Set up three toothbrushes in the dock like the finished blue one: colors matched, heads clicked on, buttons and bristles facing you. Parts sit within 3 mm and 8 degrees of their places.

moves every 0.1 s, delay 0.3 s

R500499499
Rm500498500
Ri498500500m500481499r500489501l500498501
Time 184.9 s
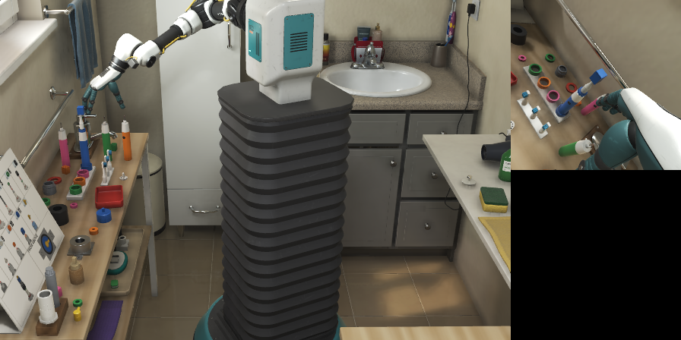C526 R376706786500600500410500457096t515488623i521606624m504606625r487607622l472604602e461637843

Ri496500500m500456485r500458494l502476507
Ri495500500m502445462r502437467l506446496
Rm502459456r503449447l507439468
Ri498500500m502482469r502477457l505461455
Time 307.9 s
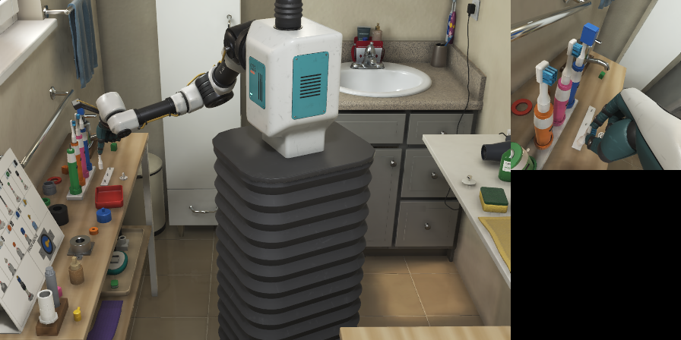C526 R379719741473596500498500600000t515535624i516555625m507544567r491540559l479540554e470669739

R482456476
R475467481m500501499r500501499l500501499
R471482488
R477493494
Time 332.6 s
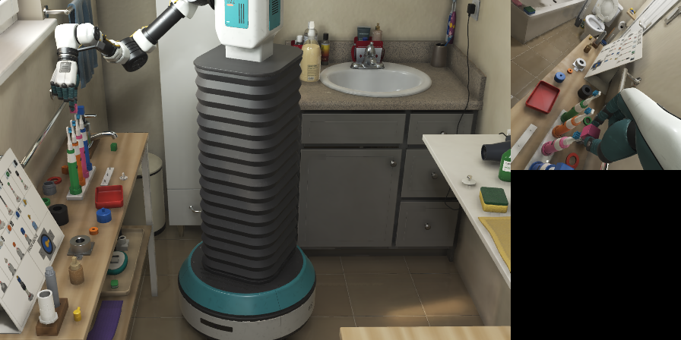C526 R359691753500600500502500400005t515532624i516560626m507545562r490543556l478542551e392675840

R505500502499501501500
R507502503498502501500
R506501503
R503500502
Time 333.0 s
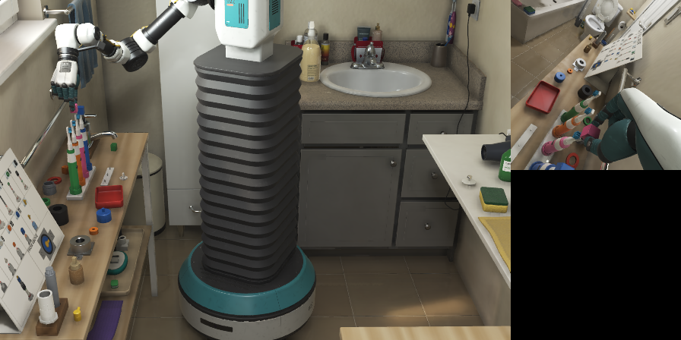C526 R359691753500600500502500400005t515532624i516560626m507545562r490543556l478542551e392675840

R502502501
R501504500
R501507499
R501509500
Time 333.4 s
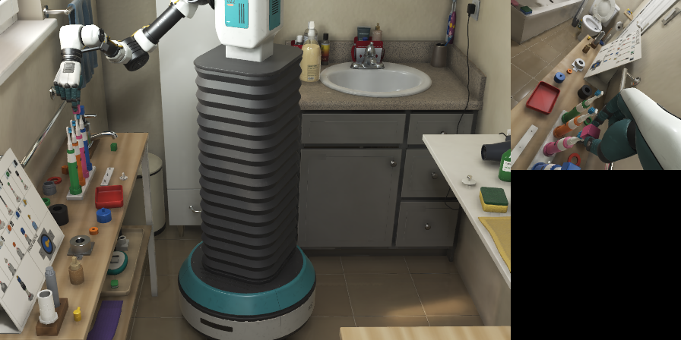C526 R361692754499600498500498400005t515532624i516560626m507545562r490543556l478542551e393676844

R501510500
R501508500
R501505500
hold
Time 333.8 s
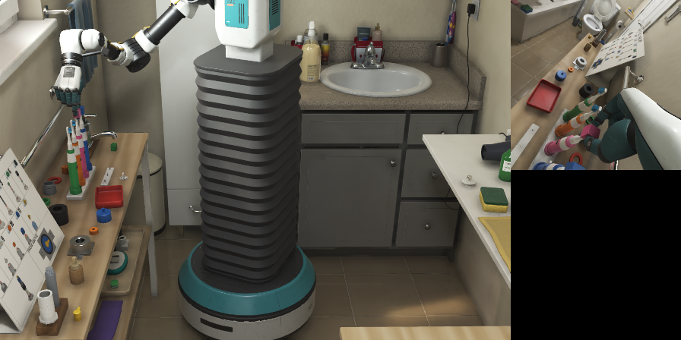C526 R361696754499600498500498400005t515532624i516560626m507545562r490543556l478542551e394677844

hold
hold
Rt501506498i501494498
Rt500499500i500499500
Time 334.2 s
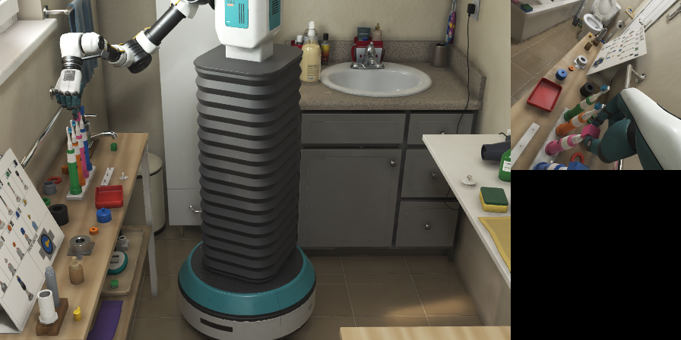C526 R361698754499600498500498400006t515532624i515560626m507545562r490543556l478542551e395678844

Rt500498500i500502500
Rt500496500i500504500
Rt500490500i499512499m500500502r500499502l500499501
Rt500491500m500499507r500499504l500498504
Rt500496500i500507500m500499505l500499503
Ri500501500m500500506r500499506l501499506
R503492501m500500506r500499505
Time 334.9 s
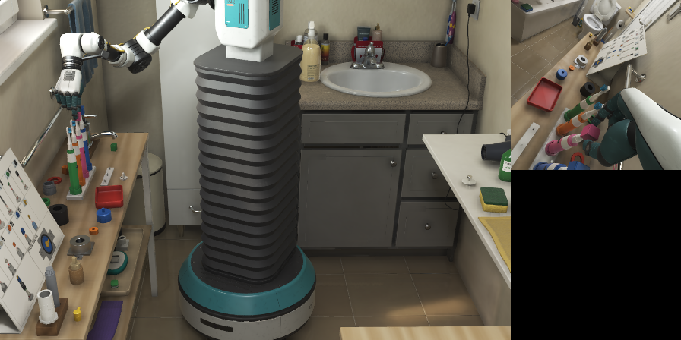C526 R361698754499600498500498400017t515524625i515568626m507545563r490542557l478541552e395678844

R505480503500501502500r500499505l501499504
R509478510500504506500m500500502r500500502
R516486519500508511500m499500502r500500501
R521499526501511512500
